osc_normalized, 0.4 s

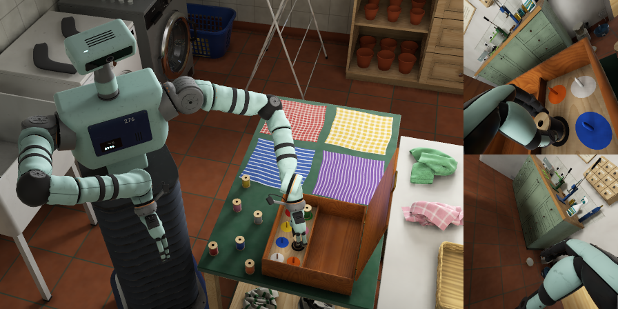R 404 4 270, 0 0 -100, 100 0 0, 81, tips 13 -10 103, 18 89 104, 3 90 105. L 431 453 74, 0 0 -100, -100 9 0, 25, tips 13 -19 105, 18 -55 106, 3 -57 105. Base. Camera 1386 -110 1550, -68 25 -69, 39 92 -5

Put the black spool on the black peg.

[0.000, 0.000, 0.000, 0.000, 0.000, 0.000, -1.00, 0.000, 0.000, 0.000, 0.000, 0.000, 0.000, 0.000, 0.000, 0.000, 0.000, 0.000, 0.000, 0.000, 0.000, 0.000, 0.22, -0.001, 0.039, 0.004, 0.001, -0.041, 0.004, 0.000, -0.030, 0.002, 0.000, 0.000, 0.000]
